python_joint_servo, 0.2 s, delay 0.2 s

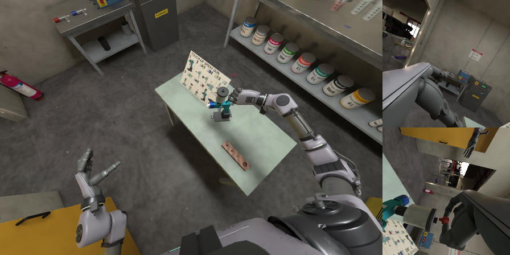R joints -1 53 105 109 -40 -128, 552 -363 378, 91 11 -40, -8 99 11, 4, tips 15 32 108, 22 56 109, 5 45 63, -12 43 56, -28 40 51. L joints -40 23 139 -36 -25 121, 383 286 451, 78 -52 -36, -61 -77 -22, 96, tips 15 12 123, 26 -105 124, 5 -106 125, -16 -106 122, -40 -102 103. Torso joints 711. Base. Head -18 69. Camera 213 -17 958, 34 -11 -93, -31 -95 0
right.servo_j([-0.013, 0.917, 1.829, 1.899, -0.705, -2.227])
right.gripper.move(0.004)
right.move_thumb(0.015, 0.032, 0.108)
right.move_index(0.022, 0.056, 0.109)
right.move_middle(0.005, 0.045, 0.063)
right.move_ring(-0.012, 0.043, 0.056)
right.move_little(-0.028, 0.040, 0.051)
left.servo_j([-0.694, 0.404, 2.419, -0.623, -0.436, 2.109])
left.gripper.move(0.096)
left.move_thumb(0.015, 0.012, 0.123)
left.move_index(0.026, -0.105, 0.124)
left.move_middle(0.005, -0.106, 0.125)
left.move_ring(-0.016, -0.106, 0.122)
left.move_little(-0.040, -0.102, 0.103)
torso.move(0.711)
base.move(0.000, 0.000, 0.000)
head.move(-0.313, 1.201)

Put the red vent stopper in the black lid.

right.servo_j([0.108, 0.710, 1.733, 1.935, -0.649, -2.421])
right.gripper.move(0.000)
right.move_thumb(0.017, 0.038, 0.106)
right.move_index(0.022, 0.051, 0.106)
right.move_little(-0.027, 0.040, 0.051)
left.servo_j([-0.695, 0.406, 2.419, -0.622, -0.436, 2.109])
head.move(-0.311, 1.200)
